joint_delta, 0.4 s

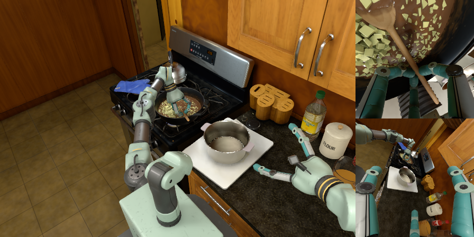R joints 90 49 -21 123 -91 88 -104, 347 -112 465, 29 91 -30, 95 -27 13, 142, tips 0 -82 147, 71 41 147, -71 41 147. L joints 96 61 -93 32 -112 131 -92, 483 575 102, 4 -47 -88, 94 -28 19, 5, tips 0 17 132, 6 -4 132, -5 -5 132. Torso joints 369. Camera -143 -381 1061, 40 65 -65, 80 -59 -9

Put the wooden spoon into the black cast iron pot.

L500500500501500500501508t500503500i506499500m494499500
